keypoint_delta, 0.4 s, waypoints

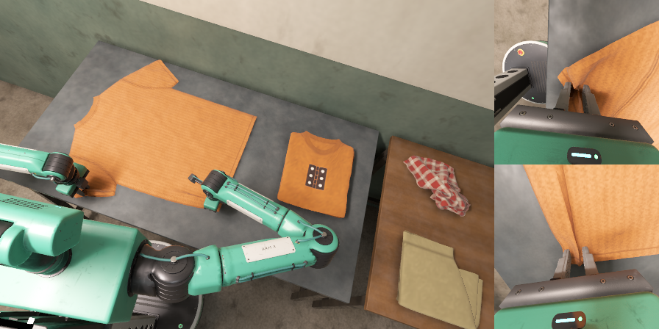R -26 1161 375, 0 100 1, 31 -1 95, 23. L -524 1161 415, 0 100 -1, 32 1 95, 22. Base. Camera 1175, 7 90 42, 100 -8 0

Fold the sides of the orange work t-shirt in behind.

R502503504504499512497499490 L503502505495501490502501513
